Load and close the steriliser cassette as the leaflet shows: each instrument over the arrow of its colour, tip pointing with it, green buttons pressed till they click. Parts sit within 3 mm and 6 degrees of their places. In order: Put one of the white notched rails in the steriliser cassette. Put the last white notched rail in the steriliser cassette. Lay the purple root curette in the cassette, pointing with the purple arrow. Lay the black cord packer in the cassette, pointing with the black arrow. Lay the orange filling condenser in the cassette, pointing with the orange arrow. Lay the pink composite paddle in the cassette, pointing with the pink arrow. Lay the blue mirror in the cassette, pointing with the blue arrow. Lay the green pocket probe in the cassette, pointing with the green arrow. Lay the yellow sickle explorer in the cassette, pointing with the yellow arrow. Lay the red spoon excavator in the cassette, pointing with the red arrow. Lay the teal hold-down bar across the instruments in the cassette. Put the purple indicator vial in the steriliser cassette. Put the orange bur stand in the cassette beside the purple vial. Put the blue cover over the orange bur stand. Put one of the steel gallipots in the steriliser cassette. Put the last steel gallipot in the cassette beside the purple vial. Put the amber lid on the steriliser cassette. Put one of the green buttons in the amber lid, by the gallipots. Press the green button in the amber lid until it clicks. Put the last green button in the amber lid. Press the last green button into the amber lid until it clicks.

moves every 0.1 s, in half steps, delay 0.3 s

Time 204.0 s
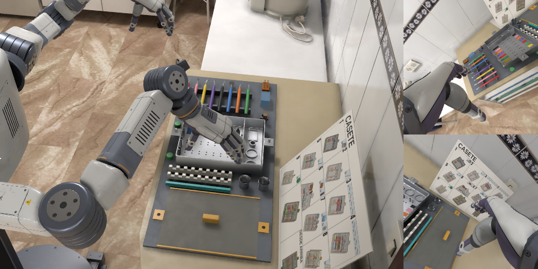C545 R512702441500600500599500488096t515488623i521606624m504606625r487607622l472604602e448675373 L465701565500600500401500512096t515512623i521394624m504394625r487393622l472396602e384708588

hold
Lm500502500
Li498500500m500519499r500511501l500502501
Li496500500m500544485r500542494l502524507
Li495500500m501555462r502563467l506554496
Lm502540457r503550448l507561468
Li498500500m502517470l505538455
Lm501504488l501511465
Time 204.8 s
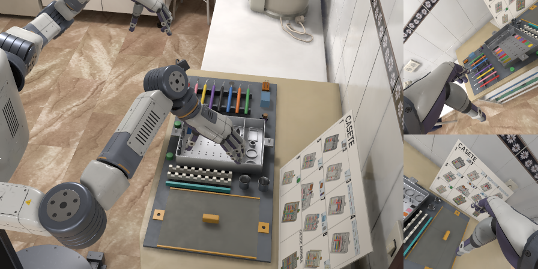C545 R512702441500600500599500488096t515488623i521606624m504606625r487607622l472604602e448675373 L465701565500600500401500512085t515512623i518395624m504429617r487424620l473412608e384708588

Lm500501494l500500486
Lt502499500i501500500m500502496r500501497l501500496
Lt499487501i506501500m500502504r500506498l503503498
Lt498476502i506514504m499496509r500506498
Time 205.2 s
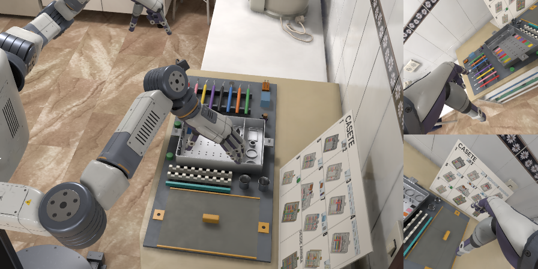C545 R512702441500600500599500488096t515488623i521606624m504606625r487607622l472604602e448675373 L465701565500600500401500512072t515512623i515395624m506457579r490460571l478462564e384708588

Lt498462502i505517504m499496509r500505498
Lt500468500i502517503m500495509
Lt501479499i500517501m500497507r500501499
Li499517500m500498506
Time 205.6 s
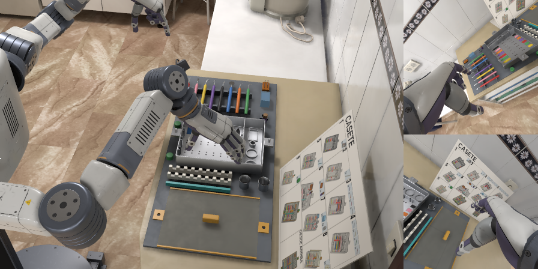C545 R512702441500600500599500488096t515488623i521606624m504606625r487607622l472604602e448675373 L465701565500600500401500512050t514495625i521403626m505456583r490466569l480465561e384708588

Li499517499m500499505
Li499515498m500500505
Li500510498m500500505
Li500506498m500500505
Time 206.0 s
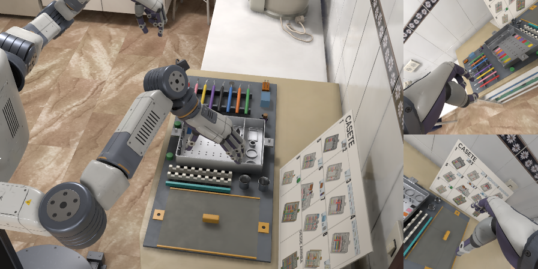C545 R512702441500600500599500488096t515488623i521606624m504606625r487607622l472604602e448675373 L465701565500600500401500512014t515468625i522425628m505452592r491467568l481465561e384708588

Lm500500505
Lm500499505
Lm499499505
Lm500499505 B500502499
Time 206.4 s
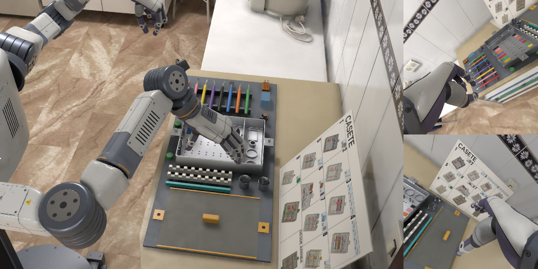C545 R512702441500600500599500488096t515488623i521606624m504606625r487607622l472604602e448675373 L465701565500600500401500512007t515467625i521439626m505452599r491467568l481465561e384708588

Lm500499505 B500510490
Lm500499505 B500525475
Lm500498505 B500541460
Lm500498505 B498551451
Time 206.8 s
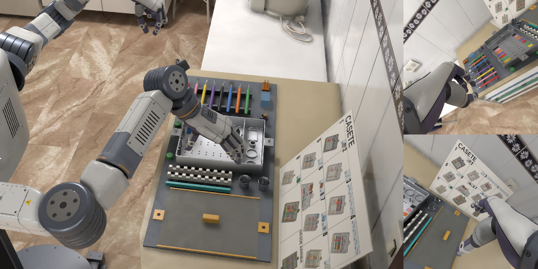C545 R512702441500600500599500487096t515488623i521606624m504606625r487607622l472604602e448675373 L465701565500600500401500513007t515467625i521439625m505451606r491467568l481465561e385708588

Lm500498505 B496553450
Lm500497505 B495548454
Lm500497504 B496529465
Lm500497504 B499509481
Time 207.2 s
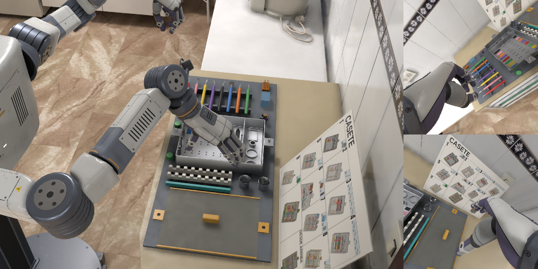C545 R512702440500600500597500476096t515488623i521606624m504606625r487607622l472604602e441675379 L480701568500600500403500524008t515467625i521439625m505449613r491467568l481465561e400708599

Lm499497504
Lm499497504
Lm500497504
Lm500497504
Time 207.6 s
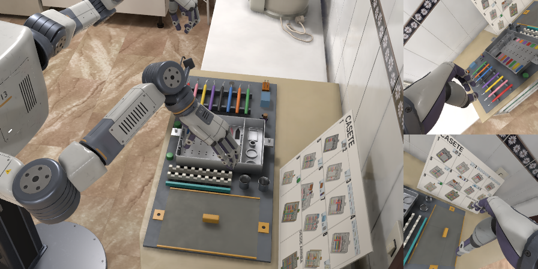C545 R510702438500600500595500467096t515488623i521606624m504606625r487607622l472604602e433675384 L489701569500600500406500533010t515467625i521439625m505445619r491467568l481465561e415708607

Lm500497503
hold
hold
hold
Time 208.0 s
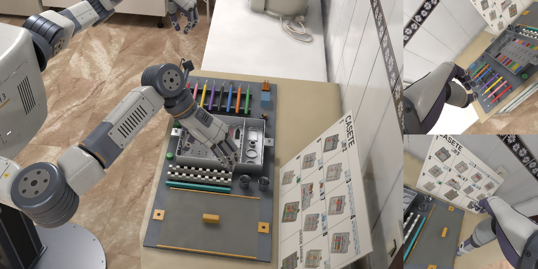C545 R510702438500600500595500468096t515488623i521606624m504606625r487607622l472604602e433675384 L489701568500600500405500532012t515467625i521439625m504441624r491467568l481465561e415708607

hold
hold
hold
hold
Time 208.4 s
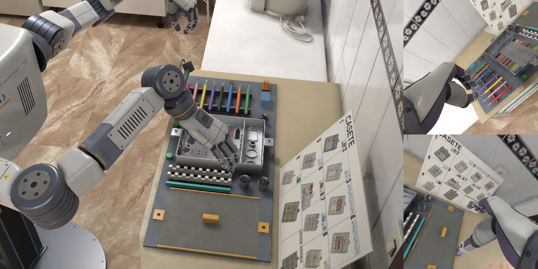C545 R510702437500600500595500468096t515488623i521606624m504606625r487607622l472604602e433675384 L489701568500600500405500532013t515467625i521439625m504439625r491467568l481465561e415708607

L501504498
L503510497497504501500
L507518494497506503500e504514495
L510524492496508505500e508520493
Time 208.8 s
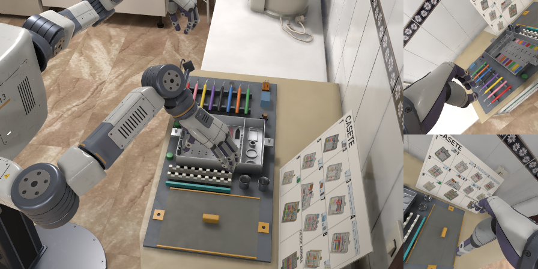C545 R510702437500600500595500468096t515488623i521606624m504606625r487607622l472604602e433675384 L489701568500600500405500532013t515467625i521439625m504439625r491467568l481465561e415708607

L515532487494510504500e512524488
L517538481491512505500e510528487
L520544476491516505500e516532483
L521548468490520507500e520534480
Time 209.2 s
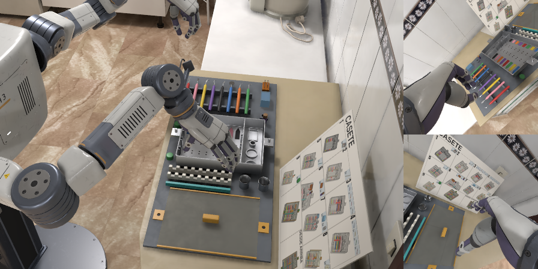C545 R510702437500600500595500468096t515488623i521606624m504606625r487607622l472604602e433675384 L490705566498600498407499537013t515467625i521439625m504439625r491467568l481465561e416711606

L525552459489522506500e524536476
L527554449489524504500e528538471
L529556436489526504500e534540467
L529556425488530503500e541538463
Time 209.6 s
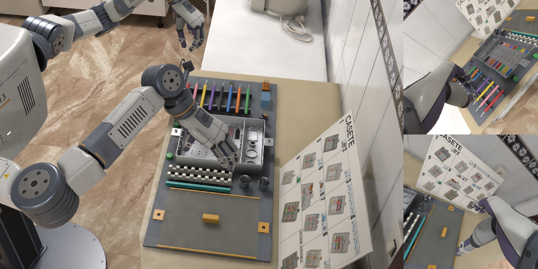C545 R510702437500600500595500468096t515488623i521606624m504606625r487607622l472604602e433675384 L494714561493599492412498548013t515467625i521439625m504439625r491467568l481465561e419717603

L530554415488534501500e545536459
L530550404489536500500e549532454
L527544396490538498500e553526450
L523540385493540497500e557522447
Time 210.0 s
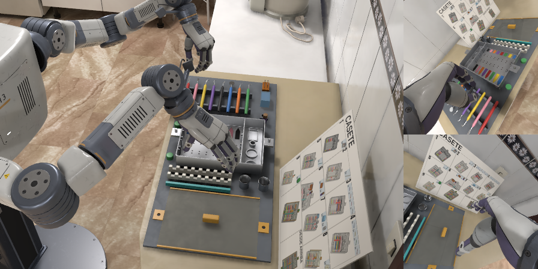C545 R510702437500600500595500468096t515488623i521606624m504606625r487607622l472604602e433675384 L500725547488598486423500564013t515467625i521439625m504439625r491467568l481465561e426724597

L520534382494540495500e558516445
L515528379494540493500e558508445
L510522381497540492500e558502445
L507518382500540491500e558496445
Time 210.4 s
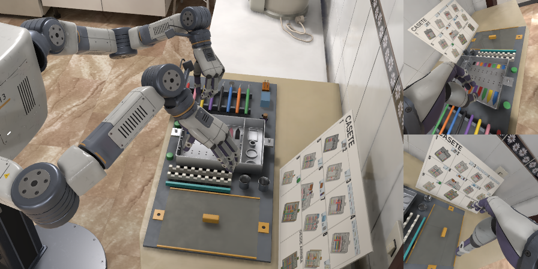C545 R510702437500600500595500468096t515488623i521606624m504606625r487607622l472604602e433675384 L505734526485598485443504582013t515467625i521439625m504439625r491467568l481465561e437729587

L504514388500538489500e555490446
L499510394503536488500e552484449
L495508404503534488500e548480452
L495506414506532487500e542478455
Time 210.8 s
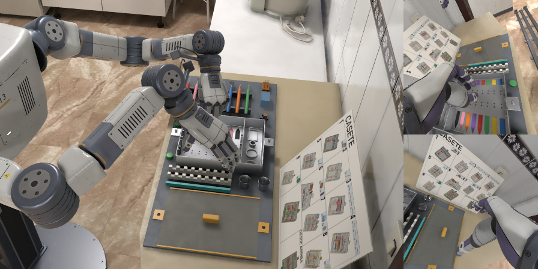C545 R510702437500600500595500468096t515488623i521606624m504606625r487607622l472604602e434675384 L507738502486598487469508595013t515467625i521439625m504439625r491467568l481465561e449730576

L494506425506530487500e539476458
L495504434505526489500e534474463
L494504445504522491500e527476468
L496504456504518491500e523478473
